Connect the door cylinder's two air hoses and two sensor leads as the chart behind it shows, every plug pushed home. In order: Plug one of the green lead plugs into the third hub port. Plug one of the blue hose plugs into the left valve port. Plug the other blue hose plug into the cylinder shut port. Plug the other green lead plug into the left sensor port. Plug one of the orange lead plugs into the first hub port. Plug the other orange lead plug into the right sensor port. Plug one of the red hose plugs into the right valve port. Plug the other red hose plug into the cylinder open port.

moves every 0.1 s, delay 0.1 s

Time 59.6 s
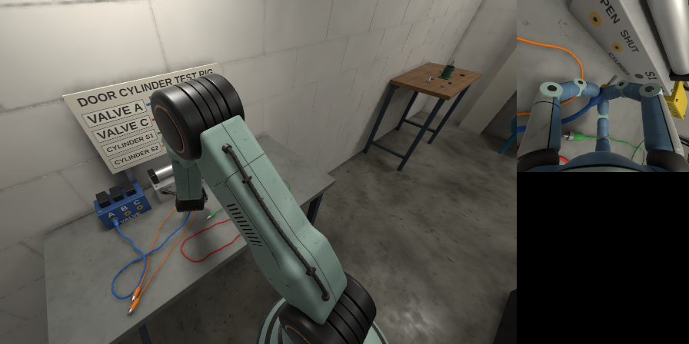C543 R433660388468571563564468570010t500486633i508504630m487508633e480537321

R489509513498483496500
R491508511499489498500
R494506508
Ri499500501
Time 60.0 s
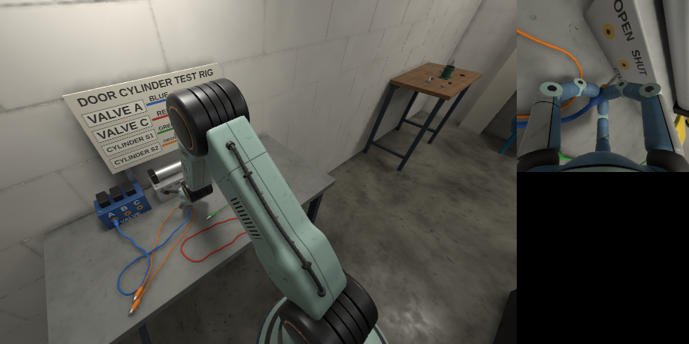C543 R428664394458575552545467583010t500486633i508504630m487508633e482541327

R499500501t500505497i501501502m506495495
hold
hold
Ri500500501
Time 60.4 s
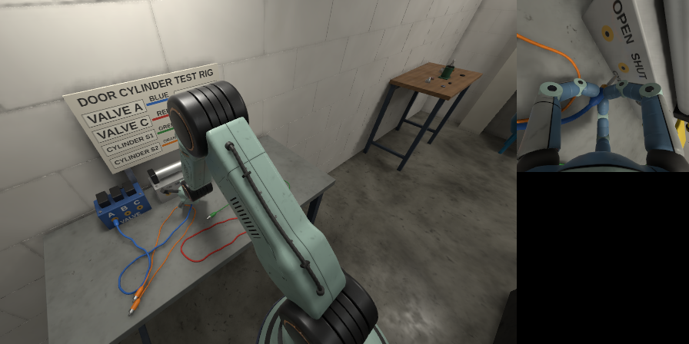C543 R427664395458574552544467583010t500486633i508505631m487508633e481542328

hold
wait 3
R498501502501499500500
R496501504502498501500i499499499
R494501507503498502500
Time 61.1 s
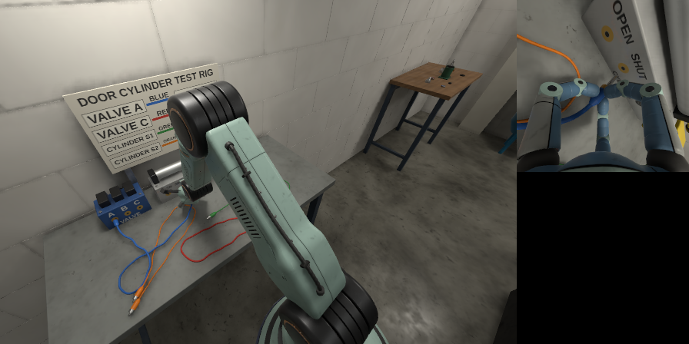C543 R427664395458574552544466583011t500486633i509505632m487508633e481543328

R493500509503498502500
R493500509
R495500507
R497500504500500501500
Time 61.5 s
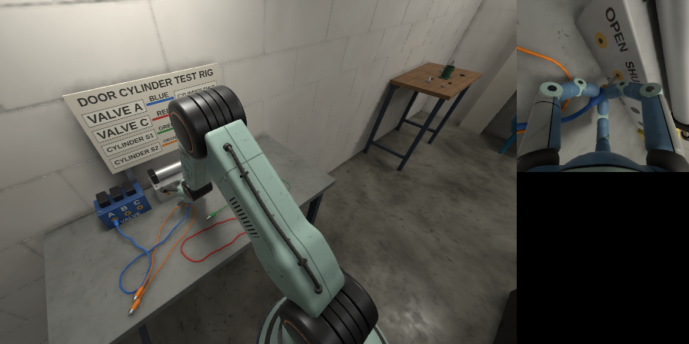C543 R424665398455571554542464583010t500486633i509505631m487508633e480545330

R498500503
hold
hold
hold
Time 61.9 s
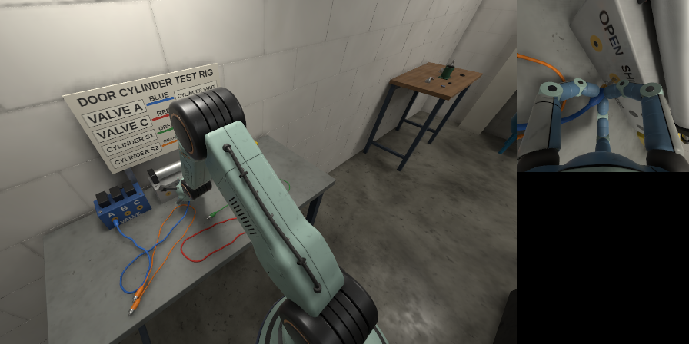C543 R423665400454571554543465583010t500486633i509505631m487508633e480546331

R500500500
R500500501501500500500t500507495i496498498m510494493
R499500501502500501500t500510493i492496495m514492489
R498500502504500503500
R497499504505500505500
